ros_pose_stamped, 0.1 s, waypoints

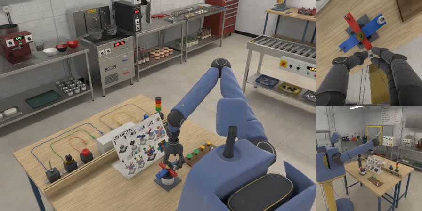R 477 -42 177, -1 -4 -100, -42 -91 5, 5, tips 0 -13 176, 15 14 178, -15 15 178. Base. Camera -508 672 1372, 72 -44 -53, -53 -85 -1
pose: {position: {x: 0.4770, y: -0.0420, z: 0.1766}, orientation: {x: 0.976, y: -0.216, z: -0.001, w: 0.023}}
gripper: {position: 0.0050}
thumb: {thumb_x: 0.0000, thumb_y: -0.0130, thumb_z: 0.1762}
index: {index_x: 0.0152, index_y: 0.0143, index_z: 0.1776}
middle: {middle_x: -0.0152, middle_y: 0.0146, middle_z: 0.1775}
base: {forward: 0.0000, left: 0.0000, turn_left: 0.000}

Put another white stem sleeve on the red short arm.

pose: {position: {x: 0.4773, y: -0.0408, z: 0.1699}, orientation: {x: 0.976, y: -0.216, z: 0.001, w: 0.026}}
gripper: {position: 0.0000}
thumb: {thumb_x: 0.0000, thumb_y: -0.0052, thumb_z: 0.1732}
index: {index_x: 0.0152, index_y: 0.0085, index_z: 0.1756}
middle: {middle_x: -0.0152, middle_y: 0.0080, middle_z: 0.1749}
